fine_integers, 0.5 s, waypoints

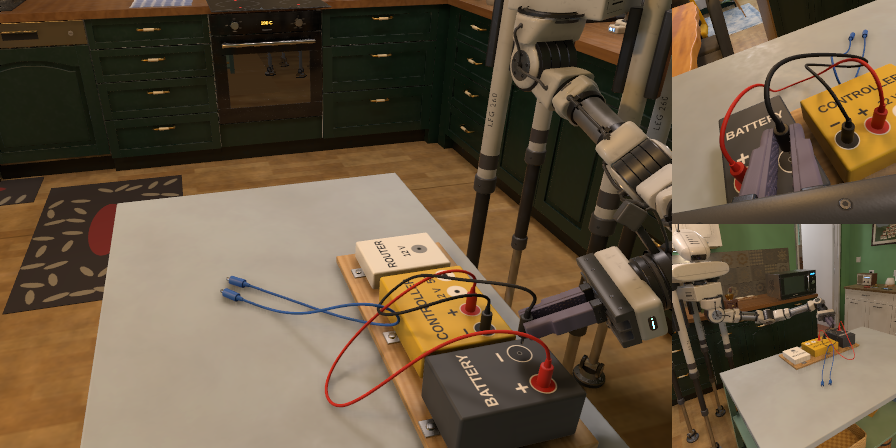R 871 332 126, 63 -65 -42, -72 -69 -1, 13. Base. Camera 1397 530 544, -62 -61 -49, -70 72 0
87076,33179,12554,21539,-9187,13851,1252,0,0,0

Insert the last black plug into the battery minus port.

87219,33318,11554,21542,-9178,13849,0,31,23,-1
